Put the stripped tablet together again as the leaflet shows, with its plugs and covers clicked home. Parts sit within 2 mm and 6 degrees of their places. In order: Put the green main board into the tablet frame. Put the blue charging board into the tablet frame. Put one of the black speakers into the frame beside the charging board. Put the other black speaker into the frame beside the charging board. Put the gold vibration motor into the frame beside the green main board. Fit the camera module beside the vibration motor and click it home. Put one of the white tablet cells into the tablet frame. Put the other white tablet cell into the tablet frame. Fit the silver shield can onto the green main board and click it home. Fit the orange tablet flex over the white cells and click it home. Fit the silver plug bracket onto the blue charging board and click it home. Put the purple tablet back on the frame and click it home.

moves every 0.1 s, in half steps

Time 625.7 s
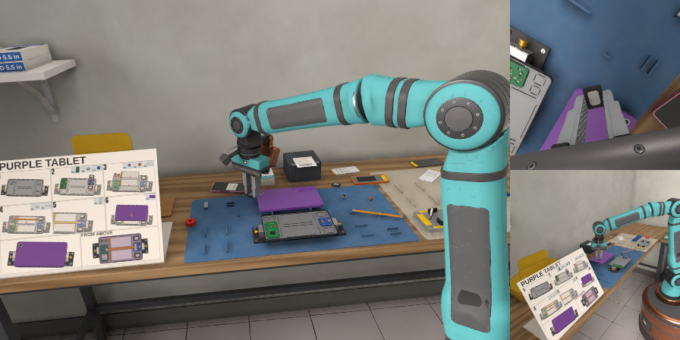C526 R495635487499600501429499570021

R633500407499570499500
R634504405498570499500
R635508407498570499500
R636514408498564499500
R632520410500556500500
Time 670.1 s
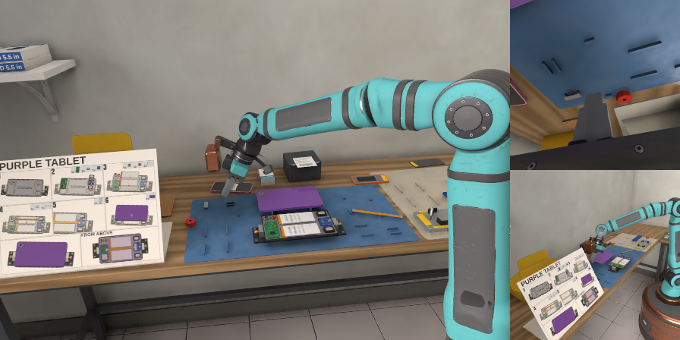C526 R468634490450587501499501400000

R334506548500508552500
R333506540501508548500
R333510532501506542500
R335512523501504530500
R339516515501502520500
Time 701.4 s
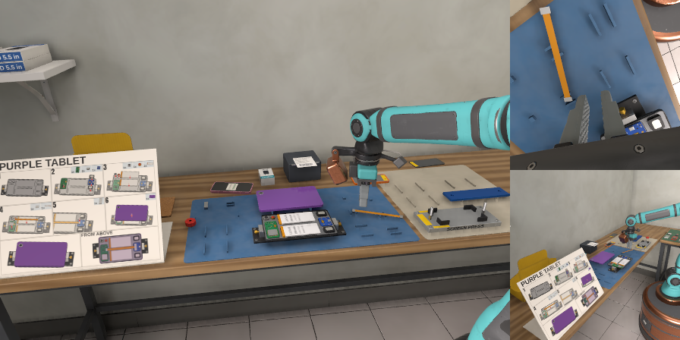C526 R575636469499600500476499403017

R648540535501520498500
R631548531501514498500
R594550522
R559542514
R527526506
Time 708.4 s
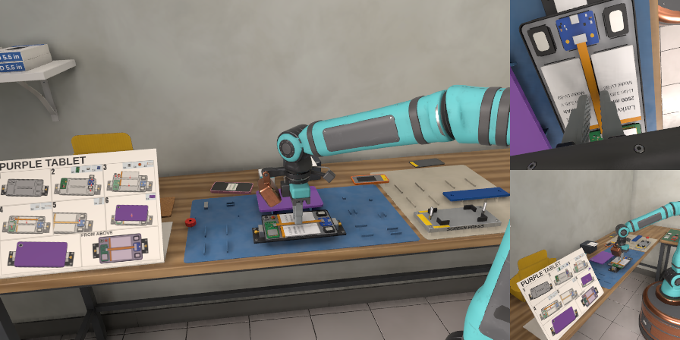C526 R524643461500600500507500400014

hold
R502498498500500500486
hold
hold
hold
R500500498
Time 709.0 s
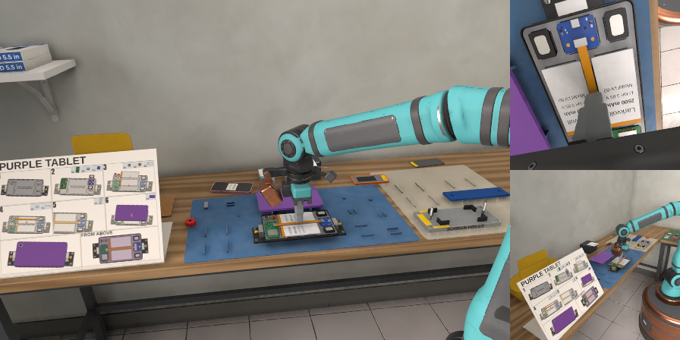C526 R525643461500600500507500400000

R500504498
R502510498
R502516500
R502518498
R502520498
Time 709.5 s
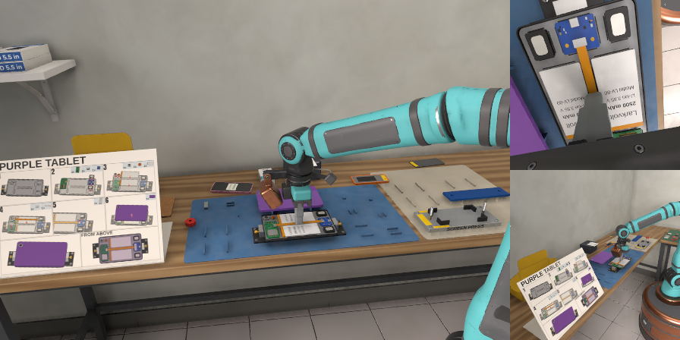C526 R525644461500600500507500400000

R500524498
R502526498
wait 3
R500512498
R500498500
R494484502
R483472509
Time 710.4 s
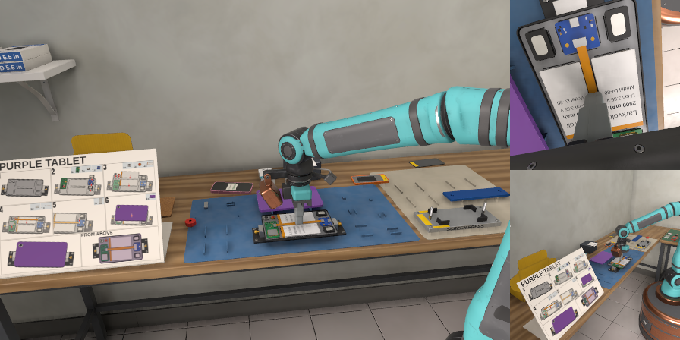C526 R525644461500600500507500400000

R452460527
R421456545500500500540
R387462565500500500540
R369472575500502500540
R360482581
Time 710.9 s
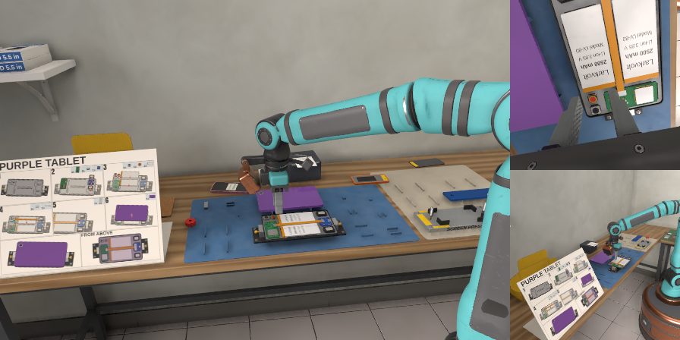C526 R511637469500600500507500400034

R358488581502504500500
R357494579
R357498580502504502500
R358506583
R360514582500502502500
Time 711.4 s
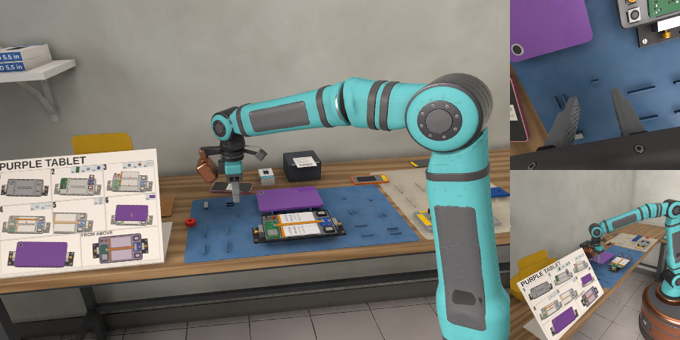C526 R478636488500600500504500400041

R369526575
R385536566
R416540549
R449534530
R478522513
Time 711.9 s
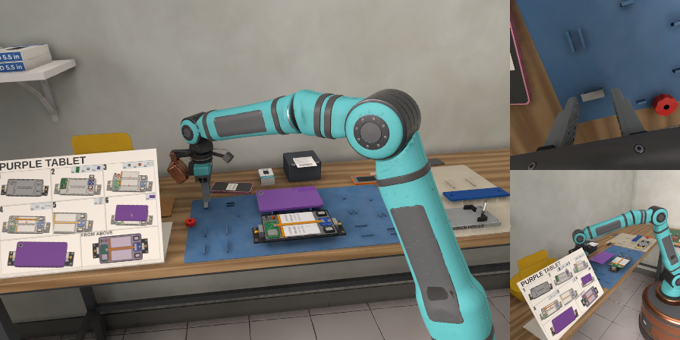C526 R455643501501600500504500400041

hold
hold
hold
R502496498500502500500
hold
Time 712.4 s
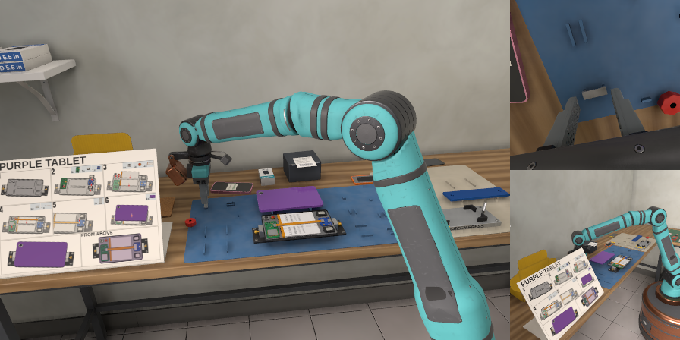C526 R454645502500600500504500400041

hold
R500510500500496500500
R500520500500492500500
R500528500500492500500
R500524498
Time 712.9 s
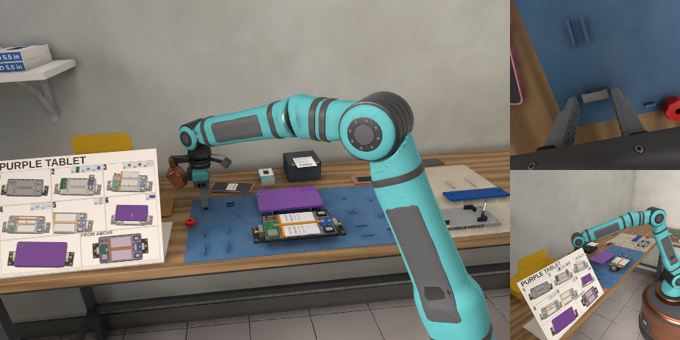C526 R454648502500600500506500400041

R502514498
R502508498
hold
R502500498500500500488
hold
hold
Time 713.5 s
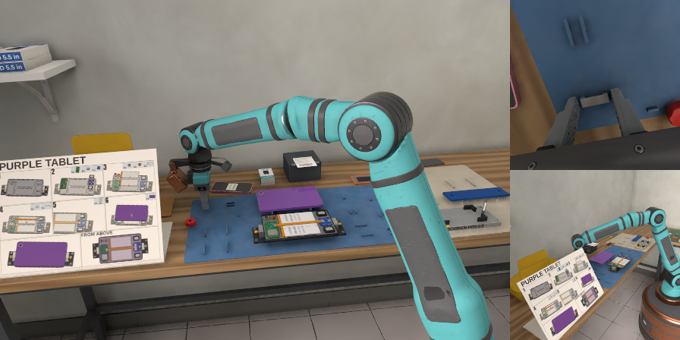C526 R454651502500600500507500400041

hold
hold
hold
R502494498
R506482496
